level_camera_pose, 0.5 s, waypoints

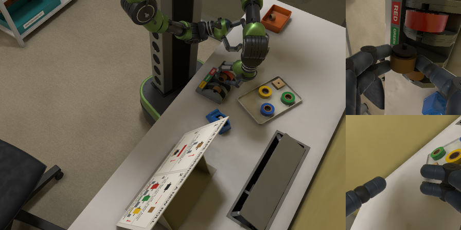R 302 984 982, 82 1 -57, -47 60 -65, 39, tips 0 -29 130, 12 27 130, -12 27 131. L 203 1034 830, -53 78 34, 65 63 -43, 27, tips 0 22 145, 12 -22 146, -12 -22 147. Base. Camera 1127, 0 85 53, 100 0 0
R575746495582501443453560435039t500500500i500500500m500500500 L551759457447578534565563457027t500500500i500500500m500500500 B500500500

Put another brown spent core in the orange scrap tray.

Ri500501500 L563749466430571499571570499012t500488496i500511497m500510496
